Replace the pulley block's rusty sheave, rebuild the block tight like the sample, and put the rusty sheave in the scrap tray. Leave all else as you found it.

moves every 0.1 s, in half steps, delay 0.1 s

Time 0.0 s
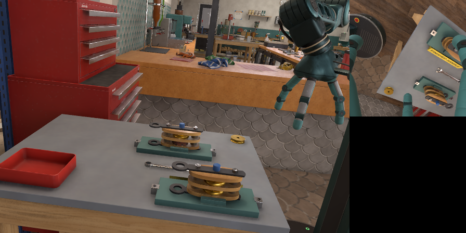C519 R585548414500600500400500506148t500416653i573542653m427542653e612483463

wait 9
R498500500
R488496499498504502500t500506500i495497500m505497500
R476494505496512504500t500512500i490494500m510494500
R467508524500522500500i490494500m510494500
R459522549506532495500t500509500i491495500m509495500
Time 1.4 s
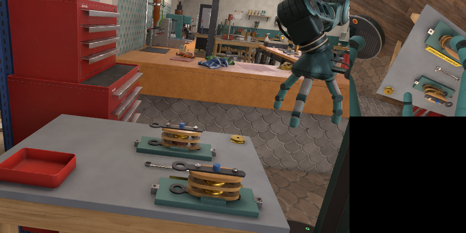C519 R582547414498600499401499510140t500422653i568539653m432539653e611483464

R439528567506546495500t500506500i491495500m509495500
R421530580506560495500t500505500i491495500m509495500
R411528585504568498500t500505500i491495500m509495500
R409526587502572500500t500507500i491495500m509495500
R413528587502574500500t500508500i490495500m509495500
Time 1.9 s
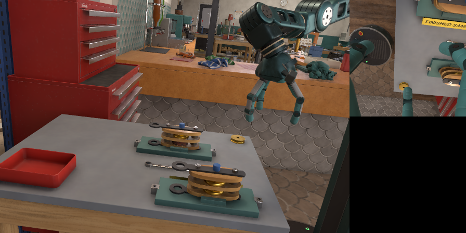C519 R565554431503600503415501553111t500433653i554531653m446531653e602489477

R411526587502576502500t500508500i490494500m510494500
R413526587502576504500t500508500i490494500m510494500
R413526587502576504500t500508500i490494496m510494496
R414526589501578506500t500508500i490494491m510494491
R418526588499576506500t500508500i490494487m510494487
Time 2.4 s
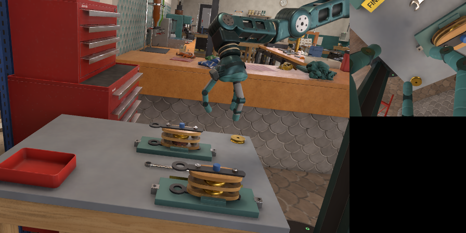C519 R542561454504600503470499595081t500445653i540523652m460523652e595493494

R432522576499566506500t500511496i490494487m510494487
R447516561499552506500t500512491i491495491m510494491
R464512540501534506500t500512488i491495496m509495496
R479506525500520504500t500512487i493496499m507496499
R489502509t500511492
